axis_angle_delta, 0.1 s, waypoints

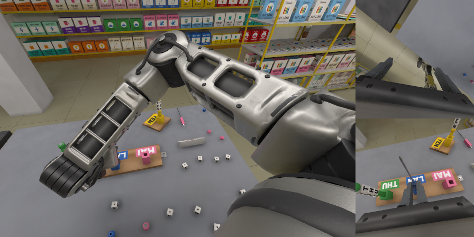R 473 -65 102, 64 -36 -68, -44 -89 6, 11. L 384 371 202, 0 0 -100, 0 -100 0, 110. Base. Camera 104 -53 498, 59 -48 -65, -63 -78 0

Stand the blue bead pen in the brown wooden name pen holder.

right position: -0.1 -0.1 -0.8; rotation: 0.57 -0.82 0.09 2.9; gripper: 0.0
left position: 0.1 -0.1 0.0; rotation: -0.04 1.00 -0.04 0.1
base: 0.0 0.0 0.0
